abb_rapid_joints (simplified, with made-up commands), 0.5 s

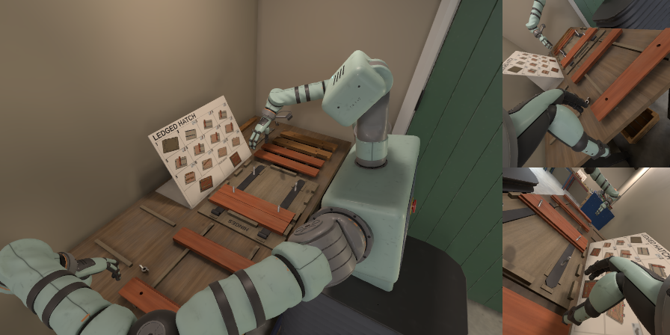R joints 89 86 -86 92 159 -63 -56, 533 -294 103, 2 8 -100, 21 97 9, 70, tips 13 -2 105, 18 81 105, 3 81 105. L joints 59 80 -38 65 153 -114 -51, 521 467 108, 0 12 -99, -3 99 12, 70, tips 13 2 104, 17 -81 106, 3 -81 105. Torso joints 163. Base. Camera 57 564 713, 41 -68 -60, -85 -52 1
T_ROB_R: MoveAbsJ [89.0,85.6,-86.3,91.6,159.1,-63.3,-56.3], v10, fine, tool0;
T_ROB_R: g_MoveTo 70.1;
T_ROB_R: Set_thumb [12.9,-2.0,104.9];
T_ROB_R: Set_index [17.8,80.7,105.2];
T_ROB_R: Set_middle [3.4,80.5,105.4];
T_ROB_L: MoveAbsJ [59.5,79.8,-37.5,64.8,152.6,-114.0,-50.9], v10, fine, tool0;
T_ROB_L: g_MoveTo 70.5;
T_ROB_L: Set_thumb [12.8,2.3,104.3];
T_ROB_L: Set_index [17.4,-80.9,105.7];
T_ROB_L: Set_middle [2.9,-80.7,105.4];
Set_torso [163.4];
Set_base [0.0,0.0,0.0];

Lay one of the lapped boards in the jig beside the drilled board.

T_ROB_R: MoveAbsJ [88.9,86.6,-86.2,92.7,159.1,-62.9,-56.5], v150, fine, tool0;
T_ROB_R: Set_thumb [13.0,-2.1,104.9];
T_ROB_R: Set_index [17.8,80.8,105.1];
T_ROB_R: Set_middle [3.4,80.7,105.4];
T_ROB_L: MoveAbsJ [58.6,80.9,-37.1,66.8,152.7,-113.0,-50.6], v150, fine, tool0;
T_ROB_L: g_MoveTo 70.4;
T_ROB_L: Set_thumb [12.9,2.3,104.3];
T_ROB_L: Set_middle [2.9,-80.8,105.4];
Set_base [-54.3,-26.4,0.0];
